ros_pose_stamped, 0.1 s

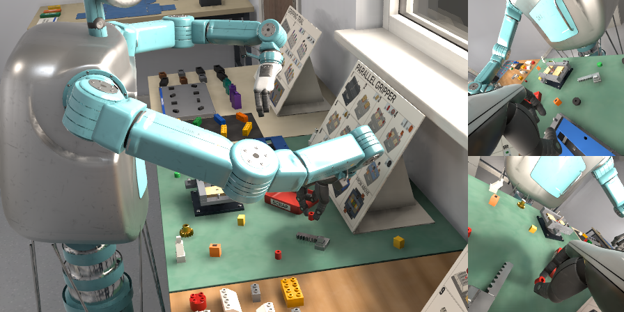R 520 -134 31, -5 5 -100, -67 74 7, 2, tips 15 34 124, 16 58 125, 6 44 70. L 489 239 132, 0 0 -100, 35 94 0, 16, tips 18 -25 107, 17 -68 108, 6 -44 74. Base. Camera 199 -1359 773, 11 90 -42, 99 -15 -6
right_pose: {position: {x: 0.5202, y: -0.1344, z: 0.0308}, orientation: {x: 0.358, y: -0.933, z: -0.033, w: 0.012}}
right_gripper: {position: 0.0020}
right_thumb: {thumb_x: 0.0150, thumb_y: 0.0340, thumb_z: 0.1242}
right_index: {index_x: 0.0159, index_y: 0.0577, index_z: 0.1251}
right_middle: {middle_x: 0.0060, middle_y: 0.0443, middle_z: 0.0696}
left_pose: {position: {x: 0.4895, y: 0.2390, z: 0.1324}, orientation: {x: -0.176, y: -0.984, z: -0.001, w: 0.000}}
left_gripper: {position: 0.0156}
left_thumb: {thumb_x: 0.0176, thumb_y: -0.0254, thumb_z: 0.1068}
left_index: {index_x: 0.0174, index_y: -0.0681, index_z: 0.1078}
left_middle: {middle_x: 0.0064, middle_y: -0.0438, middle_z: 0.0739}
base: {forward: 0.0000, left: 0.0000, turn_left: 0.000}

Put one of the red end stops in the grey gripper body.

right_pose: {position: {x: 0.5201, y: -0.1342, z: 0.0494}, orientation: {x: 0.358, y: -0.933, z: -0.033, w: 0.013}}
right_gripper: {position: 0.0000}
right_thumb: {thumb_x: 0.0162, thumb_y: 0.0443, thumb_z: 0.1213}
right_index: {index_x: 0.0170, index_y: 0.0491, index_z: 0.1223}
right_middle: {middle_x: 0.0060, middle_y: 0.0442, middle_z: 0.0675}
left_pose: {position: {x: 0.4893, y: 0.2391, z: 0.1327}, orientation: {x: -0.176, y: -0.984, z: -0.001, w: 0.000}}
left_gripper: {position: 0.0154}
left_thumb: {thumb_x: 0.0175, thumb_y: -0.0256, thumb_z: 0.1068}
left_index: {index_x: 0.0175, index_y: -0.0673, index_z: 0.1077}
left_middle: {middle_x: 0.0064, middle_y: -0.0438, middle_z: 0.0740}
